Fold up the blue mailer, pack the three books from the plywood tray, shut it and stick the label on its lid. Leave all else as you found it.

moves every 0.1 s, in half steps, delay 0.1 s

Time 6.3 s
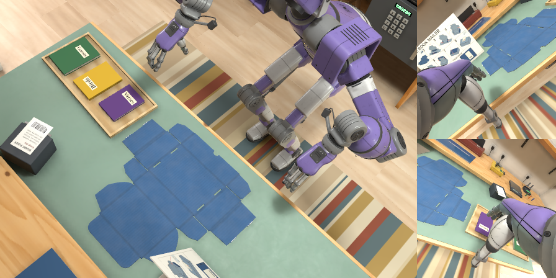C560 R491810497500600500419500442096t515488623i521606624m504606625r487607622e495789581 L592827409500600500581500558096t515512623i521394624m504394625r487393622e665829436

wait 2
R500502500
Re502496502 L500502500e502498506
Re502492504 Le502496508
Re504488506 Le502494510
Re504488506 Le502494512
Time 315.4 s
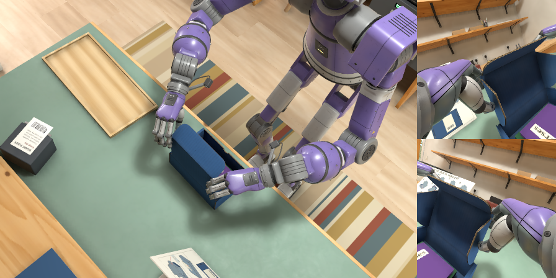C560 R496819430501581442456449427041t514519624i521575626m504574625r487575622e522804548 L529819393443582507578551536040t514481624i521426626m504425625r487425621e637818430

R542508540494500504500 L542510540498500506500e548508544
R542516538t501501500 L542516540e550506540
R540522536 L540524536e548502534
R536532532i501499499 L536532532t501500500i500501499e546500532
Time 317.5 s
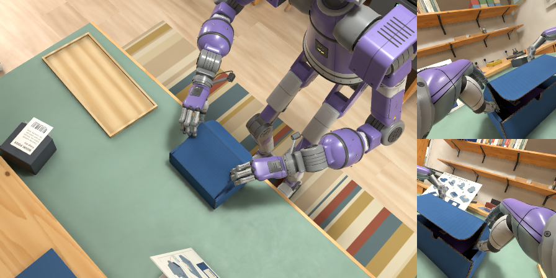C560 R513832446499578437458443430040t515519624i521574625m504574625r487575622e541809566 L547832409438578505574557535040t515481624i521426626m504425625r487425621e660819447

R484508488492500504500t500495500i499506500 L516464480498496492500i500500499
R484508488492500504500t500498500 L520462500498492482500
R490510492i500501499 L522460516496486476500
R494512496498500502500i501499500 L522458522496482472500
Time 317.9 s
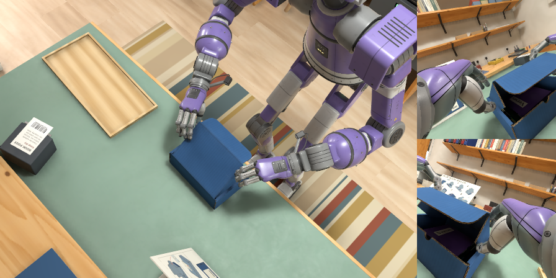C560 R510833444496575434460438433052t515514624i520581626m504579625r487580622e540809564 L550826406442582503577553536040t515481624i521427625m504425625r487425621e659819446

R498514498 L518460526496480470500
R500516500t500501500i501497500 L510466530498482468500e446512504
R500518500t500501500i500499500r500498500 L490478540498482468500e438508478
R500520498t500505500i500497500m500498500r500496500 L468486546498484468500e426504460
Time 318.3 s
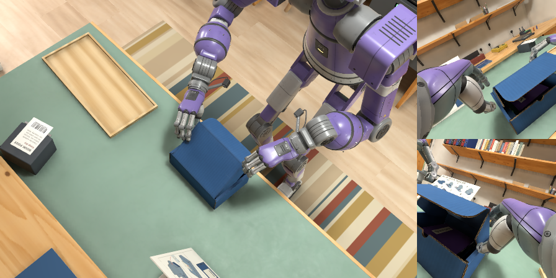C560 R509835443496574432460437434050t515516624i521583626m504580625r487580622e540809563 L555818411461592494581537546040t515481624i521426625m504425625r487425621e650822451

R500520498t500508499i499494499m500497499 L456494550498486472500e420500454
Rt500503500i499495500 L452502550498490478500e426494458
Ri500494500m500496500r500496500 L448510552498494486500e442492464
Rt499496501i500497500 L442516554e452490468
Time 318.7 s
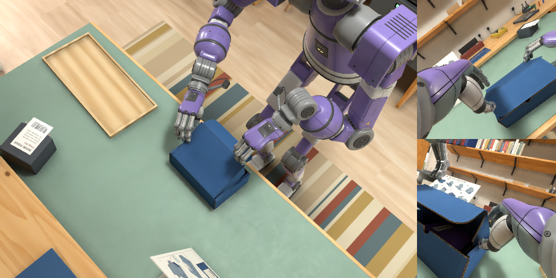C560 R509837443496574433460437433039t516526623i521581625m504578625r487576622e540810563 L548817421480597489581522554040t515481624i521426625m504425625r487425621e635822443

Rt499495501m500498500 L438522554e458490472
Rt499494501i500499500 L442522550e458490476
L464512530e474492486
Rt499493501
